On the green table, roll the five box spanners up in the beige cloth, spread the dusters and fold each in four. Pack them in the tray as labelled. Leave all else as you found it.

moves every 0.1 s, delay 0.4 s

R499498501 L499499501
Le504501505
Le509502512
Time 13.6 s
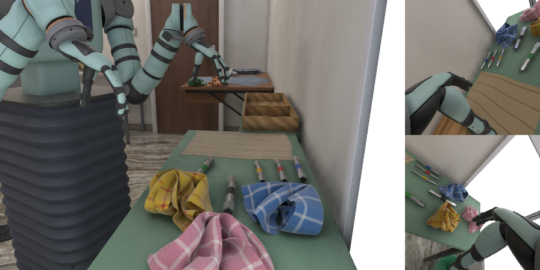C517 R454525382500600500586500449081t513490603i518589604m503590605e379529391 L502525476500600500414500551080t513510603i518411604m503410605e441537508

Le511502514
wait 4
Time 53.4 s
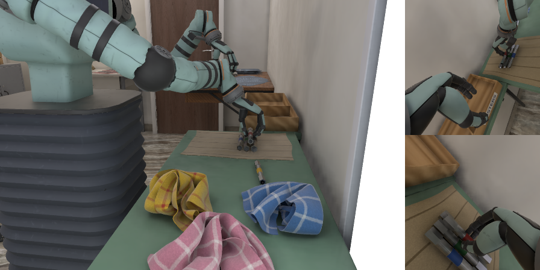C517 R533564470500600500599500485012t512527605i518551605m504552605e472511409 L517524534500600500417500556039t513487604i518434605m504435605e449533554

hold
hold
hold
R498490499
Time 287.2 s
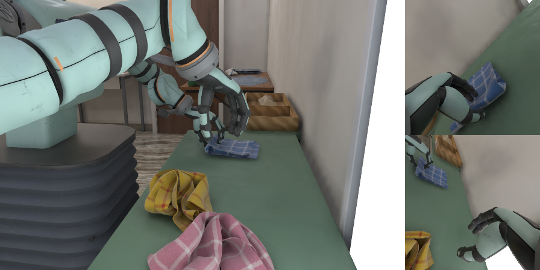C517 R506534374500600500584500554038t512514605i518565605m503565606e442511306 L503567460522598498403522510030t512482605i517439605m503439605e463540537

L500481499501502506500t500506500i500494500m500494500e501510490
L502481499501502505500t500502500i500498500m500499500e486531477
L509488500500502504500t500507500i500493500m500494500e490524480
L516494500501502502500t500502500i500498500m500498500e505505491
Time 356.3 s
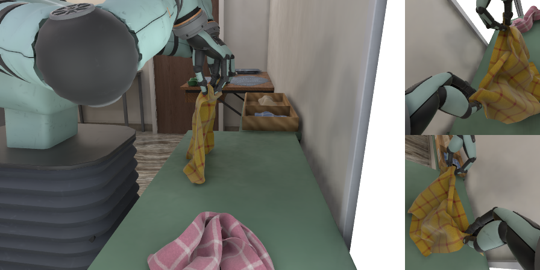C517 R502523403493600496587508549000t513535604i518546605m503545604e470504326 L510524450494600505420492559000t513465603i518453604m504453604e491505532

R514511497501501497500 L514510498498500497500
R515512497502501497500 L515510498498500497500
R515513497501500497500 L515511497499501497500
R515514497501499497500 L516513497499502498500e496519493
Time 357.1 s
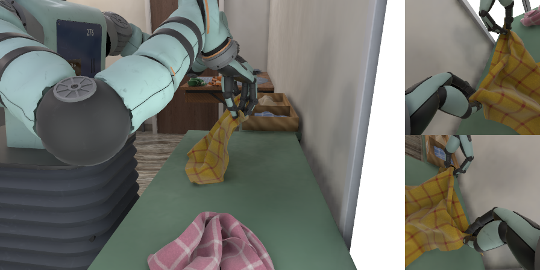C517 R517534401500600500587500549000t513535604i518546605m503545604e466520329 L525535448500600501421500561000t513465603i518453604m504453604e488519528

R516516497 L515516497500504499500
R516516497500499499500 L515516497500503499500
R516517497500499499500 L516515498499503499500
R516517498501499498500 L516515498499504499500
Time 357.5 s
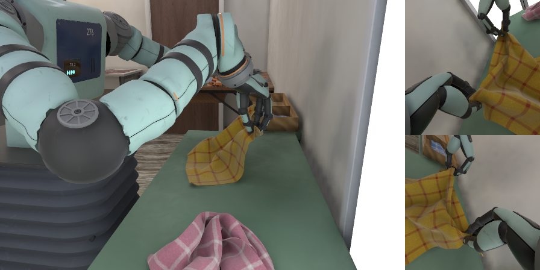C517 R526544400501600501586499550000t513535604i518546605m503545604e464526331 L534544447501600499425502566000t513465603i518453604m504453604e486526525

R515516497 L516515498499503498500
R513514498 L513514497499503499500
R512513498 L511513498500503499500
R512512498 L511512498500503499500
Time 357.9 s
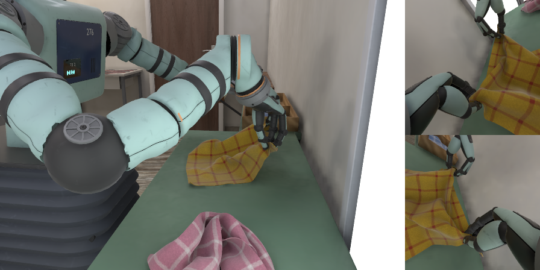C517 R534552399502600502586497552000t513535604i518546605m503545604e464529334 L541552446502600498428502570000t513465603i518453604m504453604e486529522

R512512498 L511512498500503500500
R512512498 L510512498500503500500
R510511498 L509511498500502499500
R505506498 L505506499500501499500
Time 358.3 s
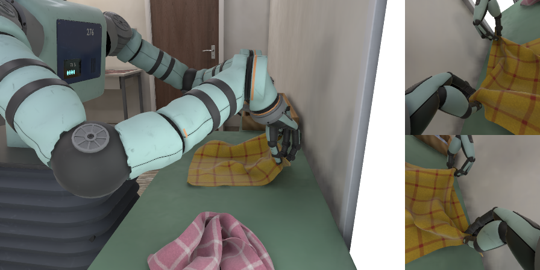C517 R540559398502600502586497552000t513535604i518546605m503545604e465531337 L547559444502600498432503573000t513465603i518453604m504453604e486532519

R501500499 L501500500
R499498500
hold
R498497501 L498497500
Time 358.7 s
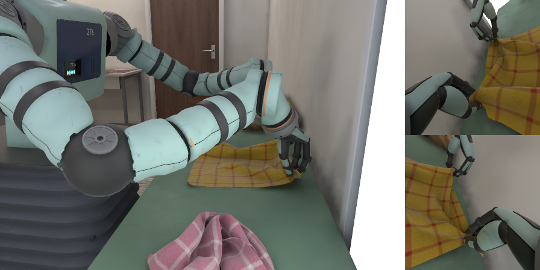C517 R544564397503600502586497552000t513535604i518546605m503545604e466532340 L551564444502600498434503575000t513465603i518453604m504453604e487533516

R492488502e500501500 L492489502500499500500
R484478504499501500500 L485479504501497501500
R480473506499502501500 L481474505501497501500
R480472506 L481474505501497501500
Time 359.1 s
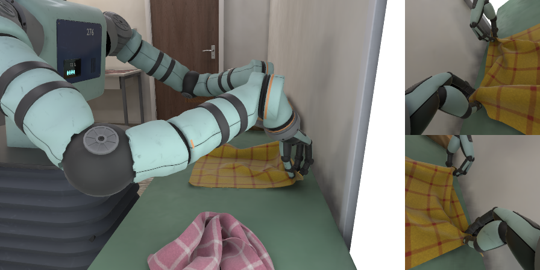C517 R545564397503600502586496552000t513535604i518546605m503545604e466532340 L551564444503600498434503575000t513465603i518453604m504453604e487533516

R481472506500501501500 L481474506501497501500
R481473505499501502500 L482474506501497501500e501491509
R481473505499501502500 L482474505500496501500
R480472506 L481474505501496502500
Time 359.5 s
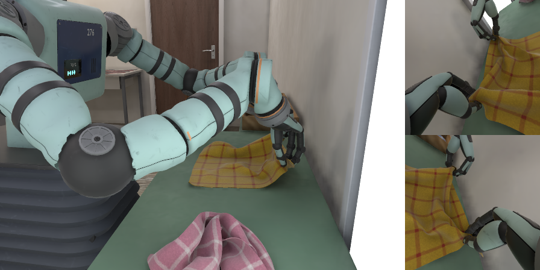C517 R537553399503600501587497550000t513535604i518546605m503545604e465530337 L544554446502600499431502572000t513465603i518453604m504453604e486529521

R478472509499501502500 L479474508502496502500
R477471512 L477473511502496503500
R476470514499500503500 L476473514502495503500
R476470515499499503500 L476473514502495503500
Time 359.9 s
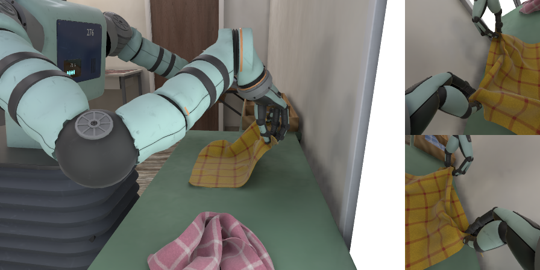C517 R529542402501600500587499549000t513535604i518546605m503545604e467525334 L536543448501600500427501568000t513465603i518453604m504453604e487524526

R476471514499500503500 L476473513502495504500
R476471514499500503500 L476473513502495504500
R476470514499500502500 L476473513503495503500
R475470514499500502500e512469508 L476474513503495504500
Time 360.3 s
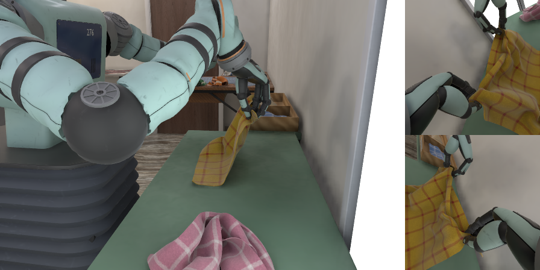C517 R520531407498600499588502548000t513535604i518546605m503545604e472515334 L528533453498600502423497564000t513465603i518453604m504453604e487514533

R476473513498500503500e510470508 L478477512503496505500
R477476512498501503500e508469508 L480481511503497505500
R477478511499502503500 L480483510503498506500
R476479512499501504500 L480483510503498506500
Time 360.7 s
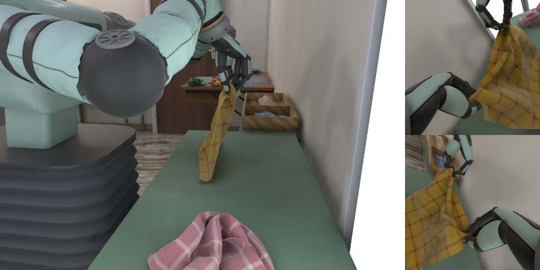C517 R508517414495600497588506548000t513535604i518546605m503545604e478501336 L516521460493600506418491556000t513465603i518453604m504453604e486500540

R477478511499501503500 L481483510503498506500e495481504
R478478511499502503500 L482484509503498505500
R485486507 L488489505502498503500
hold
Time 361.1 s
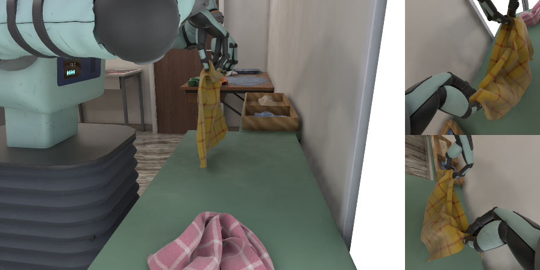C517 R499509419491600495588510546000t513535604i518546605m503545604e481486340 L508514465486599509417483553000t513465603i518453604m504453604e483488543

L499499499501500501500
hold
L499498499
hold
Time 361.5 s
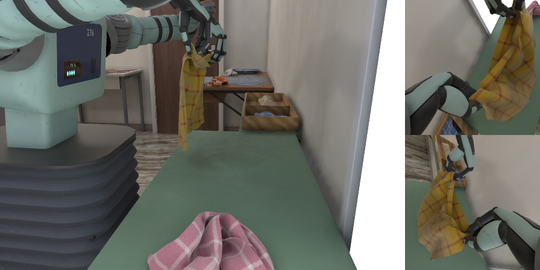C517 R492502423488599493589514544000t513535604i518546605m503545604e481477343 L502509468480597512416477550000t513465603i518453604m504453604e481483545

R498498499
R498498498 L498498499
hold
hold
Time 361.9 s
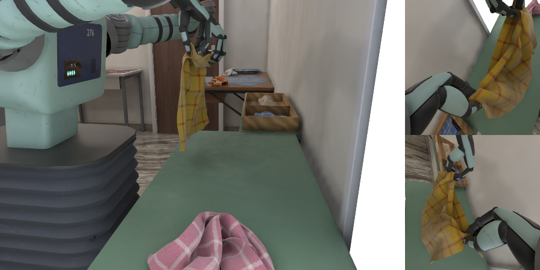C517 R492502422488599494588514545000t513535604i518546605m503545604e481477343 L502509468480597513417476550000t513465603i518453604m504453604e481483545

L499498499
hold
hold
hold
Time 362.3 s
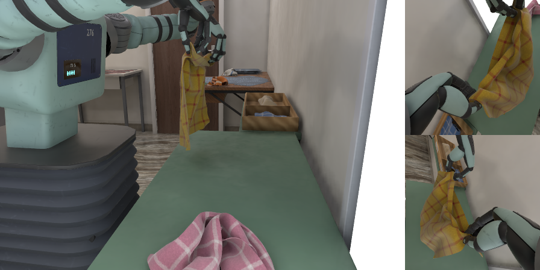C517 R492502422488599494588514545000t513535604i518546605m503545604e481477343 L502509468480597513417476550000t513465603i518453604m504453604e481483544

hold
hold
hold
hold
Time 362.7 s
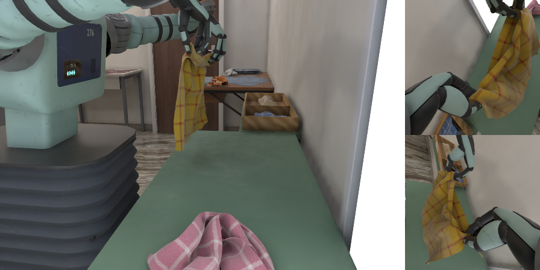C517 R492502422488599494588514545000t513535604i518546605m503545604e481477343 L502509468480597513417476550000t513465603i518453604m504453604e481483544

hold
hold
hold
hold
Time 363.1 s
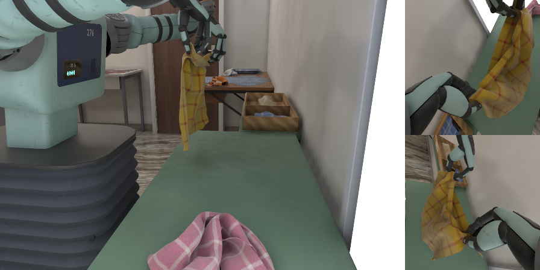C517 R492502422488599494588514545000t513535604i518546605m503545604e481477343 L502509468480597513417476550000t513465603i518453604m504453604e481483544

hold
hold
hold
hold
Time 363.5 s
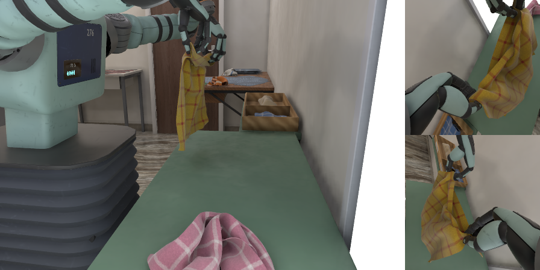C517 R492502422488599494588514545000t513535604i518546605m503545604e481477343 L502509468480597513417476550000t513465603i518453604m504453604e481483544

hold
hold
hold
hold
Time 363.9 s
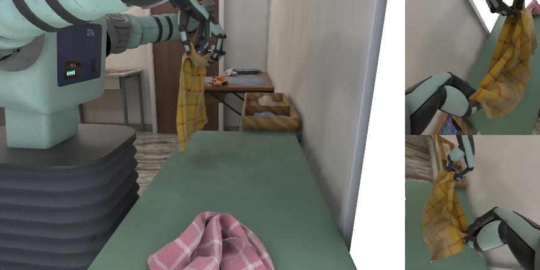C517 R492502422488599494588514545000t513535604i518546605m503545604e481477343 L502509468480597513417476550000t513465603i518453604m504453604e481483544

hold
hold
hold
hold
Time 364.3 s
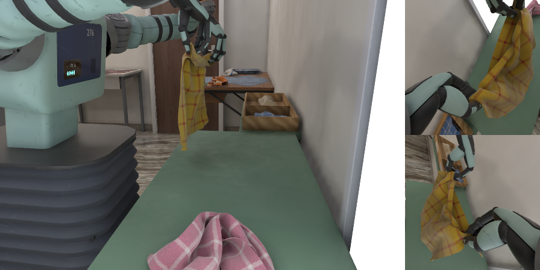C517 R492502422488599494588514545000t513535604i518546605m503545604e481477343 L502509468480597513417476550000t513465603i518453604m504453604e481483544

hold
hold
hold
hold
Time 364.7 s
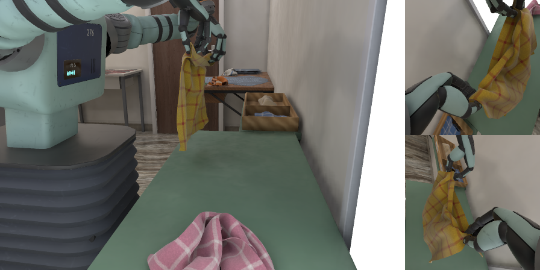C517 R492502422488599494588514545000t513535604i518546605m503545604e481477343 L502509468480597513417476550000t513465603i518453604m504453604e481483544

hold
hold
hold
hold
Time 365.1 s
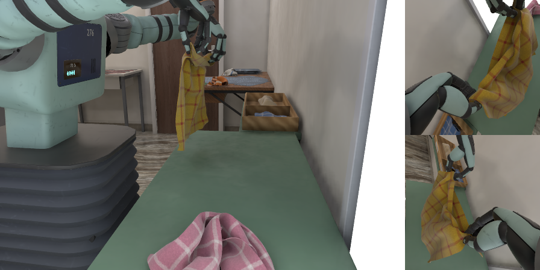C517 R492502422488599494588514545000t513535604i518546605m503545604e481477343 L502509468480597513417476550000t513465603i518453604m504453604e481483544

hold
R498506500 L498507500
R497514500 L498515500
R498518501e503520501 L499517500
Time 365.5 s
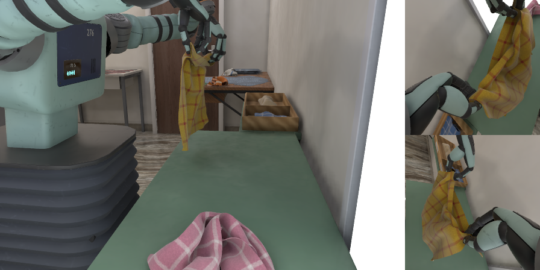C517 R492502422488599494588514545000t513535604i518546605m503545604e481477343 L502509468480597513417476550000t513465603i518453604m504453604e481483544

R499517500 L500516500
R503513493500499500500 L504513494499500499500
R507509487500499499500 L507509488499499498500
R509507484 L508507484499498498500
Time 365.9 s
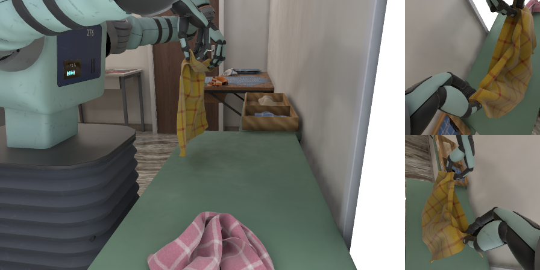C517 R492507423488599494588514545000t513535604i518546605m503545604e482481343 L502515468479597513417476550000t513465603i518453604m504453604e481487545

R509506484501500499500 L509506484499498497500
R509506485501500498500 L509506485499498497500
R509507485 L508507485498498497500e511515485
R509507485501500499500 L508507486498498497500e510516485
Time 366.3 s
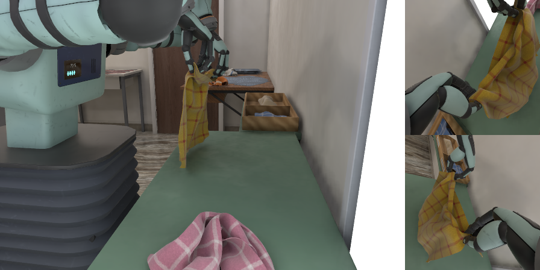C517 R495513418489599494588513545000t513535604i518546605m503545604e480488339 L505520464481598511416478549000t513465603i518453604m504453604e484491542

R510506485501501498500 L509507486499498497500
R510506485e492519492 L509507485499498497500
R509508485500500499500e491520492 L509507486498499497500
R511511487501499498500 L509508488498501497500
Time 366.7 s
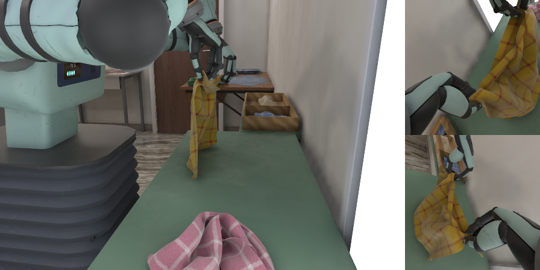C517 R500517411491599496588510546000t513535604i518546605m503545604e476495333 L510525457485599508413483546000t513465603i518453604m504453604e489497536

R512513490501499497500 L510510490498502497500
R513514491501499497500 L511511492498503497500
R514515491501499497500 L511510492498504496500
R513515490501499497500 L511510492498503496500
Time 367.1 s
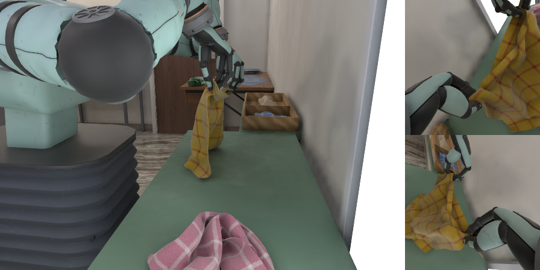C517 R505521405493600497588508546000t513535604i518546605m503545604e472504329 L515528451488599506412487546000t513465603i518453604m504453604e492502531

R512515490501499497500 L511510492498503497500
R513514490501499497500 L511510492498504497500
R514515491501499497500e490523502 L511511492498504496500
R514517494501499498500 L512513494499504497500
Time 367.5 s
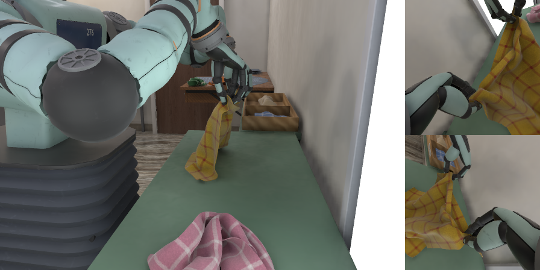C517 R512529401497600498588503548000t513535604i518546605m503545604e468513327 L521534447493600504414493551000t513465603i518453604m504453604e492510528

R514520497501499498500 L513516497499505498500
R515521497 L513517497498505497500
R515520497500499498500 L514517497498505497500e493520495
R515520497 L514517497498506498500e494519494
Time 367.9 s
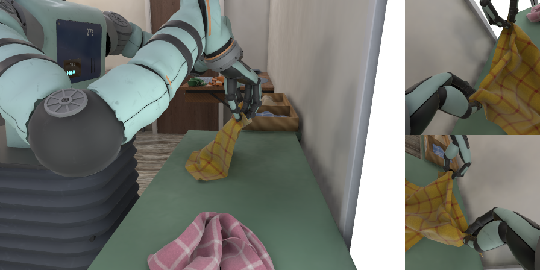C517 R518536397500600500587500549000t513535604i518546605m503545604e464522328 L526539444497600502417496556000t513465603i518453604m504453604e491517525

R514521497501499499500 L513517498498506498500
R514521496501499498500 L513517498499505497500
R514519497501499498500 L513517497499505498500
R512517498 L511515497499505499500
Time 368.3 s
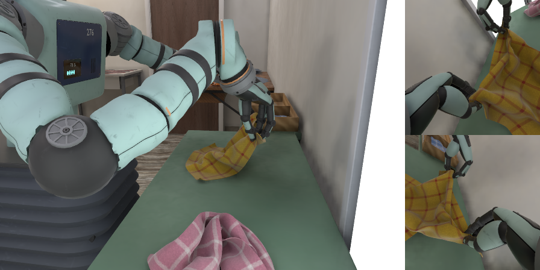C517 R526547396501600501586498550000t513535604i518546605m503545604e462529331 L534549442500600499423501564000t513465603i518453604m504453604e488525524

R509514498 L509513499499504499500
R507513499 L507512499500504499500
R507513499 L506511499500505499500
R508513498 L507511499500505500500
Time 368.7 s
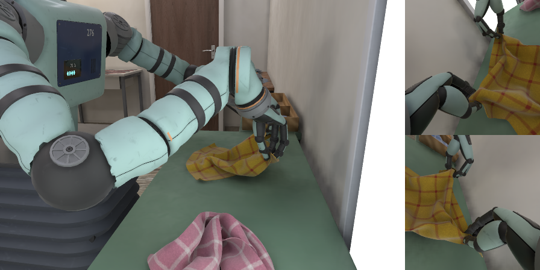C517 R533556395503600502586497552000t513535604i518546605m503545604e460534333 L540557441502600498429503570000t513465603i518453604m504453604e487529522

R507512499 L507510499500504500500
R504507499 L504505499
hold
hold
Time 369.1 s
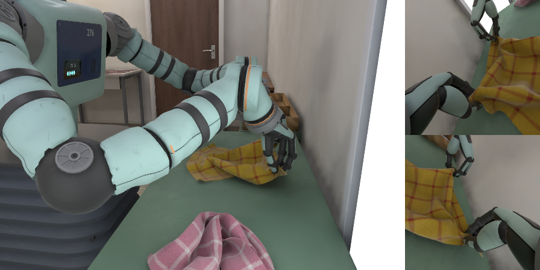C517 R536562394503600502586497552000t513535604i518546605m503545604e460536335 L543562441502600498433503574000t513465603i518453604m504453604e486531520

hold
L499499500
R499498501 L499499500
R500492504 L500494503
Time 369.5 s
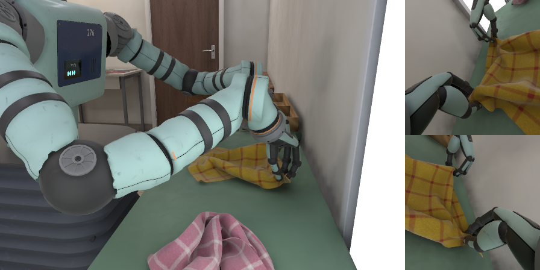C517 R537564394503600502586496552000t513535604i518546605m503545604e460536336 L544564441502600497435503576000t513465603i518453604m504453604e486532519

R500483508500501500500 L501489507500499500500
R500479510500502500500 L502487510
R501479510 L502486510500498500500
R501479510500501500500 L502486510
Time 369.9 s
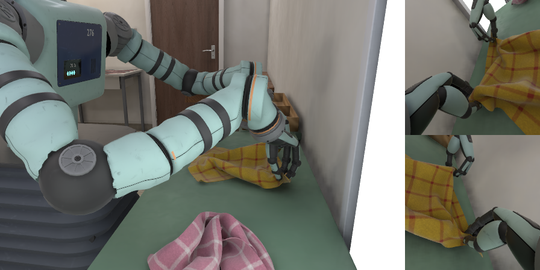C517 R538562395503600502586496551000t513535604i518546605m503545604e461536336 L544562442502600497434503575000t513465603i518453604m504453604e486531520

R501479510500502500500e510494509 L502487509500499500500
R503488509 L503492509500499500500
R505499508500499499500 L505499509
R506505508500498499500 L506503509
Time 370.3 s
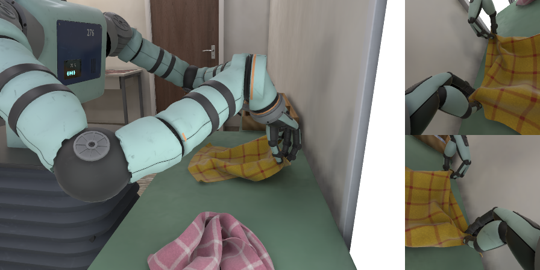C517 R538553400503600502587497549000t513535604i518546605m503545604e465532338 L546557446502600497433503574000t513465603i518453604m504453604e487528523

R507506508 L506504508
R507506508500499500500 L505504508
R507506507500498500500 L505503508
R505510504 L504505505
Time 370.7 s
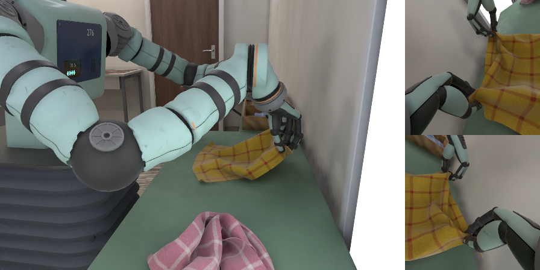C517 R541553403503600502587496550000t513535604i518546605m503545604e468532342 L548557450502600497432503573000t513465603i518453604m504453604e486527525

R503516499 L502509500500502500500
R503519496 L501512497500503499500
R503518496 L500511496500502499500
R501511497 L500507498
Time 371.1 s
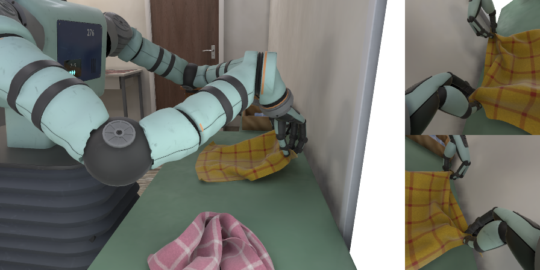C517 R544558406503600502586497551000t513535604i518546605m503545604e469532346 L551560453502600497433503574000t513465603i518453604m504453604e486527525

R499504499
hold
R499498500
hold
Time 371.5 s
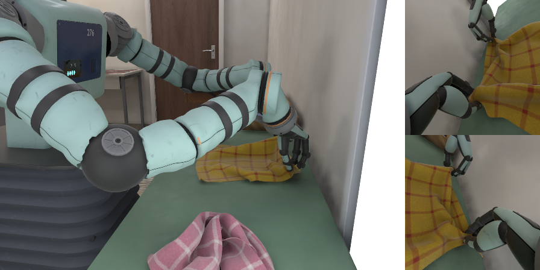C517 R546565405503600502586497551000t513535604i518546605m503545604e468535347 L552565452502600497434504575000t513465603i518453604m504453604e485530523

R499501499499500500500 L499502499501500501500
R500505499499500501500 L500506499
R501507499499500502500 L501507500502501501500
R501507499499500502500 L501507500502501502500
R500504499 L500504499i499507498
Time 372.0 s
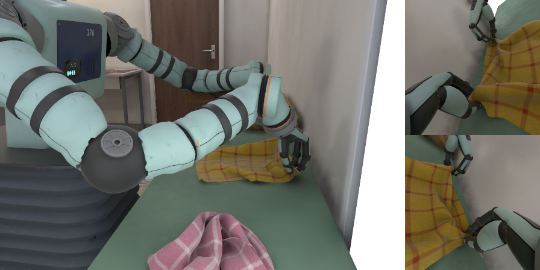C517 R546565405503600502586497551000t513535604i518546605m503545604e468535347 L551565452502600497434504575000t513465603i518453604m504453604e485530523

hold
R498498499
hold
hold
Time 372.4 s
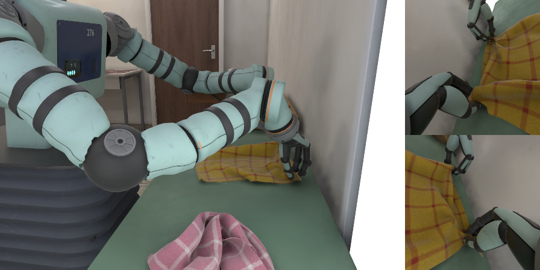C517 R547569404500600500586500552000t513535604i518546605m503545604e468535348 L552569452500600500435500576000t513465603i518453604m504453604e486530521

hold
hold
R500499500 L500499500
hold
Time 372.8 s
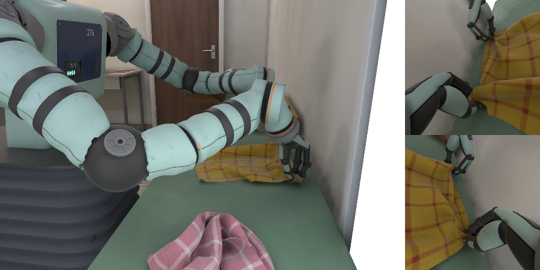C517 R546569404500600500586500552000t513535604i518546605m503545604e468535348 L552569452500600500435500576000t513465603i518454605m504453604e486530521

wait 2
R498499499 L499499500
R498500499 L499500500501499500500
R498500499500500501500 L498500500
hold
Rt501509496i499493497m500499499 L499499501t501493498i499505498m500502500
